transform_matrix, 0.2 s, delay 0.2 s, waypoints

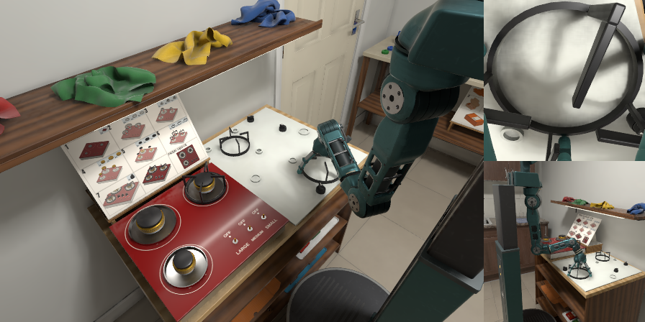R 354 -208 20, 0 0 -100, -48 88 0, 148, tips 0 -93 148, 81 47 147, -82 47 147. Base. Camera -42 585 834, 55 -50 -67, -71 -70 -6
matrix: -0.877 -0.481 0.001 0.354 -0.481 0.877 -0.001 -0.208 -0.001 -0.001 -1.000 0.020; gripper: 0.148; thumb: 0.000 -0.093 0.148; index: 0.081 0.047 0.147; middle: -0.082 0.047 0.147
base: 0.000 0.000 0.000

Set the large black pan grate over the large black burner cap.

matrix: -0.872 -0.489 0.001 0.353 -0.489 0.872 -0.001 -0.208 -0.001 -0.002 -1.000 0.021; gripper: 0.143; thumb: 0.000 -0.074 0.154; index: 0.055 0.032 0.157; middle: -0.055 0.032 0.157
base: 0.000 0.000 0.001
